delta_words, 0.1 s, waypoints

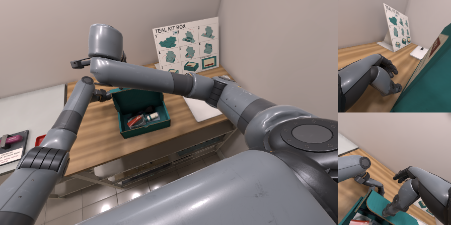R -199 376 416, -1 100 3, -30 -3 95, 88, tips 17 -5 124, 28 99 125, 6 100 125, -17 100 121. L -201 594 458, 72 65 -25, -33 0 -94, 28, tips 17 -25 124, 26 -69 125, 6 -69 125, -15 -70 121. Base. Camera 1497, 0 84 55, 100 0 0

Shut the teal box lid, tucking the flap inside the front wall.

R left 2 down 4 away 4 tipnear 1 close 11t500504500i500497500m500496500r500498500 L right 0 ccw 1 open 1t500500500i500500500m500499500r500500499 B500500500
